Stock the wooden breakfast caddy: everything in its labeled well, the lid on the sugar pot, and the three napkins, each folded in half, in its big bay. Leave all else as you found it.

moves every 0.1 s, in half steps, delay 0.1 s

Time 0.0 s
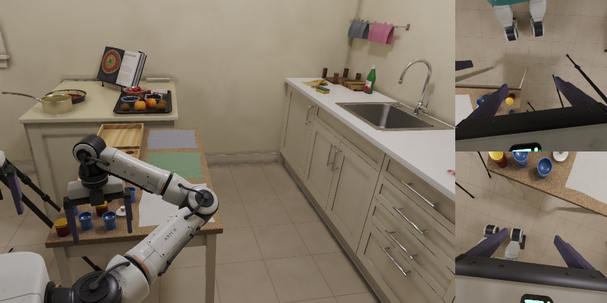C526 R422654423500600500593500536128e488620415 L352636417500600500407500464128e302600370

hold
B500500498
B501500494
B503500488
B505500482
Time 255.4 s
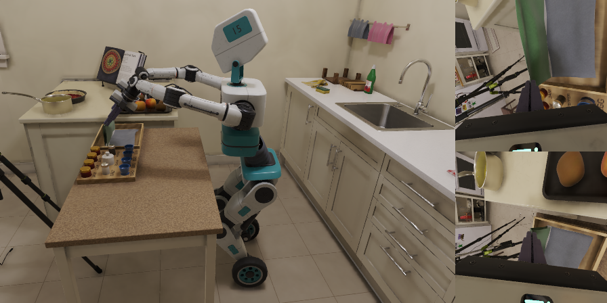C526 R345651684436576489575565512002e452604729 L354651625436576489575564512002e449598578

R517514503 L517514503
R517514503 L516514501
R516516501 L516514501
R517516503 L517516503
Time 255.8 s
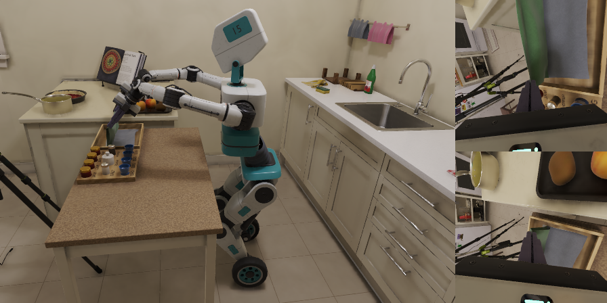C526 R348654685436576489575565512002e454606733 L358654626436576489575565512002e449598576

R517516503 L519516503
R519516503 L519516503
R519518503 L516516501
R517518503 L519518503
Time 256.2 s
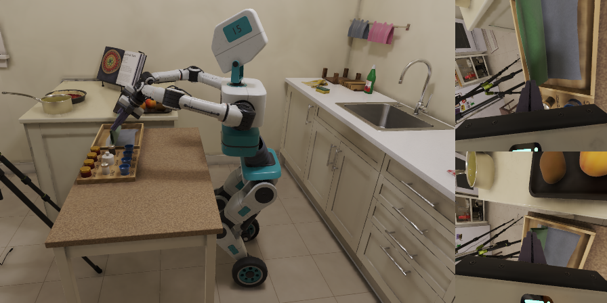C526 R352658685436576489575565512002e456607736 L362658626436576489575565512002e449598574

R517518503 L519520503
R519518503 L519518503
R519518503 L519518503
R519518503 L517518503
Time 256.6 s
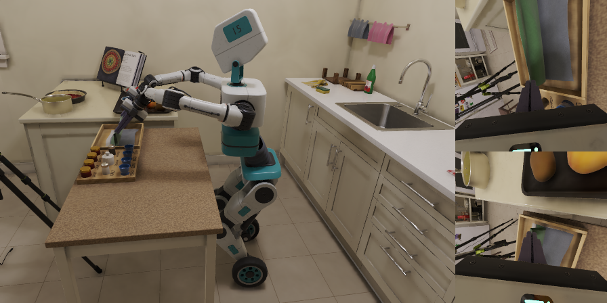C526 R356662686436576489575565512002e458608740 L366662627436576489575564512002e449598572

R519518503 L517518503
R519518503 L519516503
R519518503 L519516503
R517518503 L519518503
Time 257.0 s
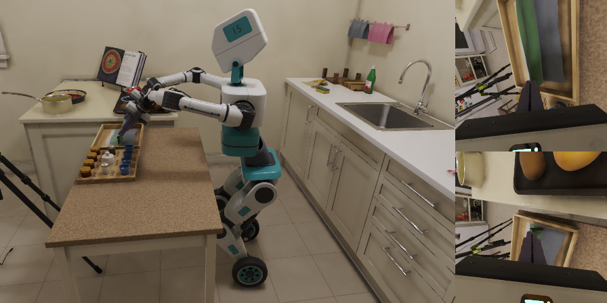C526 R360666686436576489575565513002e460609743 L370665628436576489575564512002e449599571

R517518503 L519518503
R519516503 L517518503
R519516503 L517518503
R517518503 L517518503
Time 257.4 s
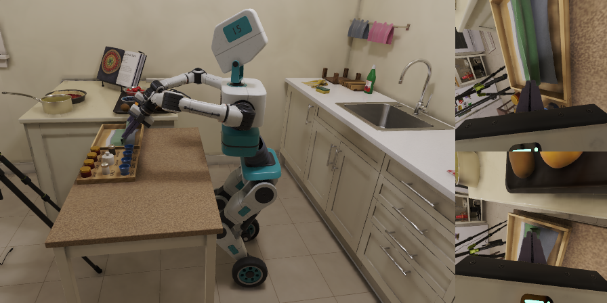C526 R364669687436576489575565512002e462611745 L374670628436576489576564512002e449600570

R515518504 L517516503
R515516504 L516516501
R515514504 L514516502e500500500
R514516502 L514516502e500498502
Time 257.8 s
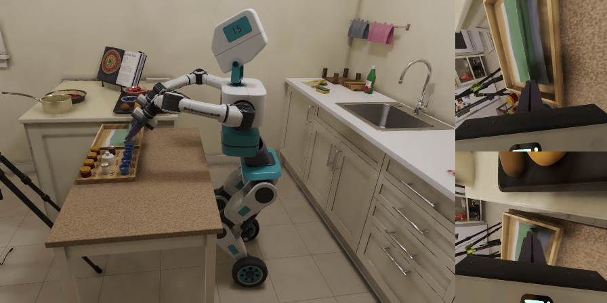C526 R368673688436576489575565512002e464612748 L378673629436577489576564512002e449601569

R515516504 L515514504
R513514502e505498505 L513514502
R511512502 L511512502
R508508501 L508508501
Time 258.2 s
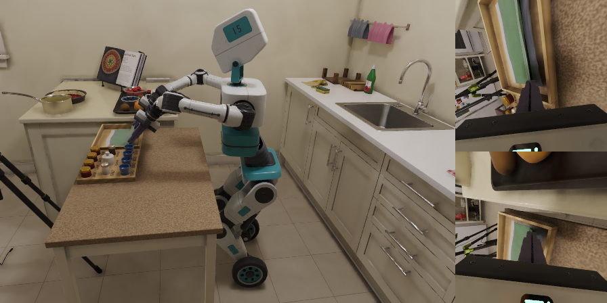C526 R371676688436576489575565512002e465613749 L381676629437577489576564512002e449601570

L504504501
R502502500 L502502500
hold
L500500500
hold
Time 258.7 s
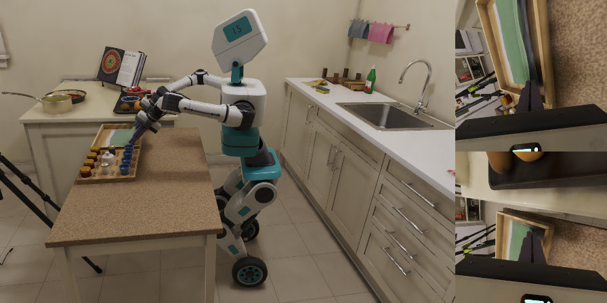C526 R372677688436576489575564512002e466613750 L382677629437577489576564512002e449602570

hold
R500500502 L502500502
R502500502
R504500501 L504500501
R506500501 L506500501
R506500501
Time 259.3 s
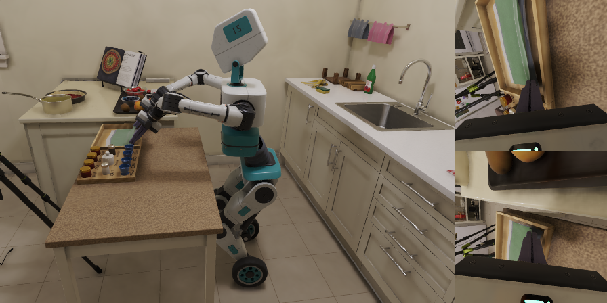C526 R373677689436576489575564512002e466613750 L382677630437577489576564512002e449602570

L504498499
hold
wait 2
R500500500500500500515 L500502500500500500514
R500500500500500500513 L500502500500500500513
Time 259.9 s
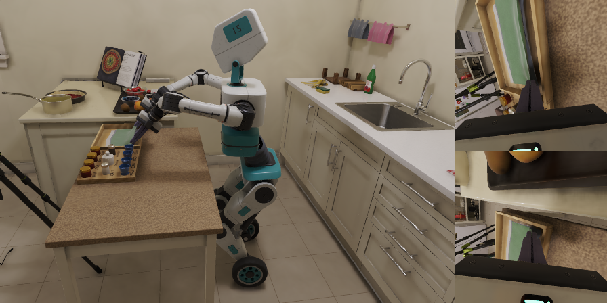C526 R373677689436576489575564512002e466613751 L383677630437577489576564512002e449601569

hold
hold
hold
hold
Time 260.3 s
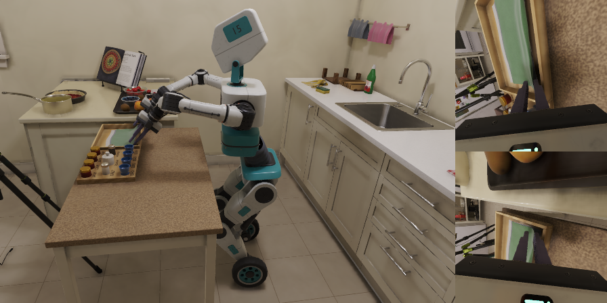C526 R373677689437576489575564512015e466613751 L383677630437577489576564512016e449601569

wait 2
R502496500 L502496500
R504494501 L502494500
R506490501 L506490501
R510486500 L511486502
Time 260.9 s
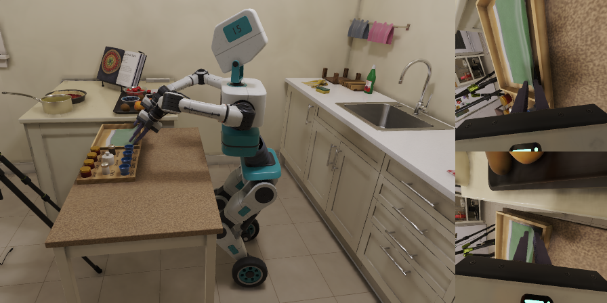C526 R374677689436576489575564512015e467613751 L383676630437577489576564512015e449601569

R513482502 L513482502
R513480502 L513480502
R514478502 L514478502
R517476503502500498500 L516476501502500498500
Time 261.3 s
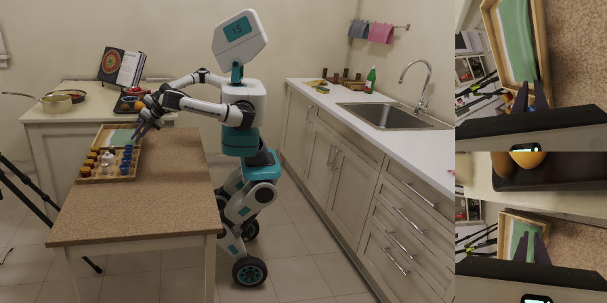C526 R376672689436576489575565512015e468612752 L386672630436576490576564512015e449599569

R517472503501500496500 L517474503501500496500
R518470501501500494505 L519470503501500494505
R523468502502500489500 L523468502501500492500
R527466501502500487520 L526466498502498487520
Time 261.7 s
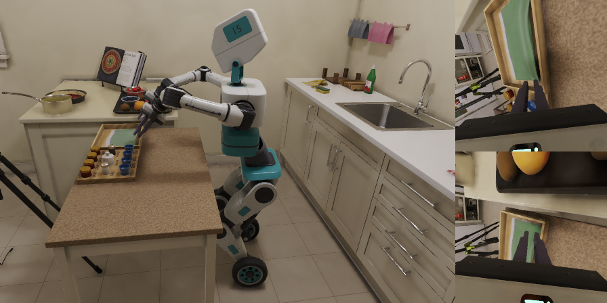C526 R381666690439579490578562513015e470609754 L390666631439579490578562513015e450595567

R530466497504500485500 L533466490503500483500
R535468494503500481540 L538466485503500481524
R543466489504500477500 L543466480502500479500
R547466490506500475522 L547466478504500475522
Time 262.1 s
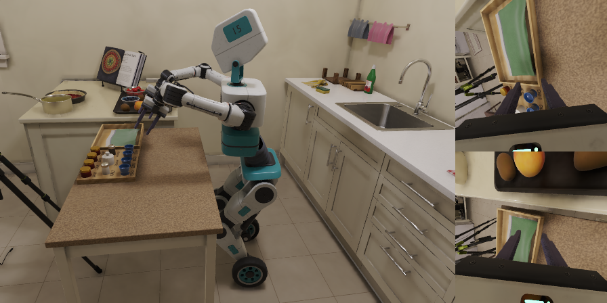C526 R388659689450586491585551514056e470605753 L398658628450586492585551514056e452591563

R547466488504500475500e488464478 L548466475503500473500
R545466488504500475517 L547466476504498475517
R541470489504500477500 L543470478504498477500
R535474490504500479506 L537476481502500479506
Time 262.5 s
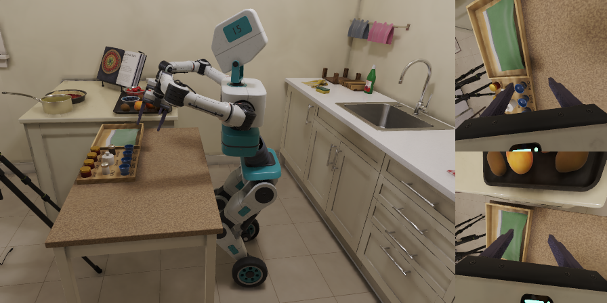C526 R398651686467594494593534516094e468598749 L409651623467594495593534516094e455588556

R525482494504500485500 L526482487502500486500
R516490497501500492500 L517488493501500492500
R508496499
L502500498500500498500
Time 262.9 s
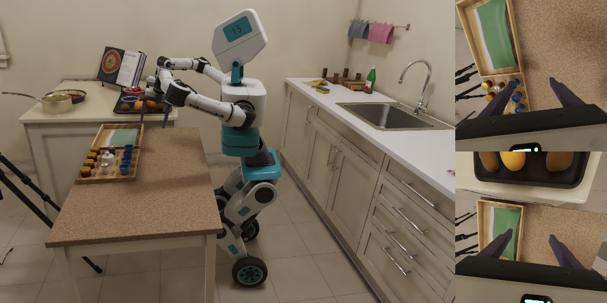C526 R403647685476597496596525516100e466595746 L414647621475597496596525516100e456587553

hold
hold
R504500499502500498505 L506500499500500498505
R512498498501500496507 L513498496500500498507
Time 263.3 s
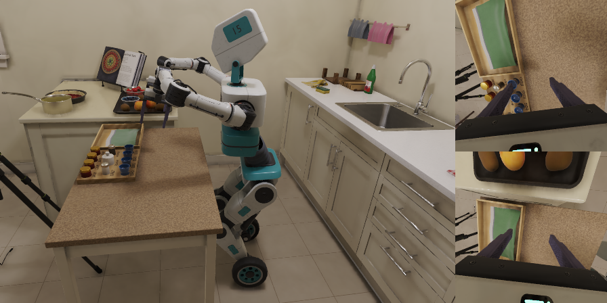C526 R404647685476597496596524516100e466594746 L414647620476597496596524516100e457587553

R524496496501500496500 L525498490501500496500
R535496494501500494514 L536496486501500492514
R545496492501500492500 L546494484502500489500
R551496491502500489507 L551494481502500489507e516492473
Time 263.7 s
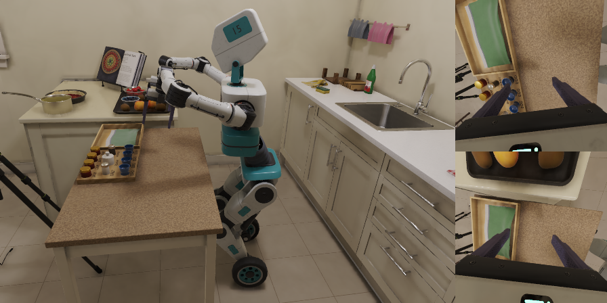C526 R410647684480598497597520516114e466594746 L421647618481598497597520516114e458587550

R553494491502502487500 L555496478502500489500
R551494491502500487505 L553494481502500487505
R545496492502500489500 L548494484500500488500
R539496493502500489500 L540496485500500490500
